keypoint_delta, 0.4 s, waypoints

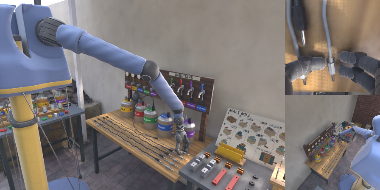R 327 839 1170, 18 98 -13, 70 -4 71, 22, tips 0 -23 158, 15 21 160, -15 22 160. Base. Camera 845, 1 31 95, 100 -2 0

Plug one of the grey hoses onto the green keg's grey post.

R500499499507500506494501492t500505500i500495500m500495500 B500500500
